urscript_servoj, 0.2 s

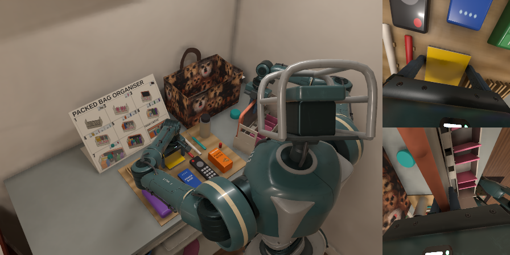R joints 80 60 -84 86 98 -85 -84, 483 -335 157, -7 20 -98, -95 -32 1, 14. L joints 70 14 -91 63 75 -76 56, 536 74 20, 0 1 -100, -9 100 1, 102. Torso joints 433. Base. Camera -213 490 1102, 58 -40 -72, -56 -83 1
servoj([1.3921, 1.0479, -1.4688, 1.4941, 1.7029, -1.4916, -1.4640]) # right
rq_move(223) # right
servoj([1.2270, 0.2480, -1.5908, 1.1005, 1.3105, -1.3335, 0.9779]) # left
rq_move(18) # left
set_torso([0.433])
set_base([0.000, 0.000, 0.0000])

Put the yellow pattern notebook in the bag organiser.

servoj([1.3890, 1.0485, -1.4677, 1.4956, 1.7005, -1.4891, -1.4653]) # right
rq_move(255) # right
servoj([1.2261, 0.2482, -1.5920, 1.1008, 1.3090, -1.3339, 0.9795]) # left
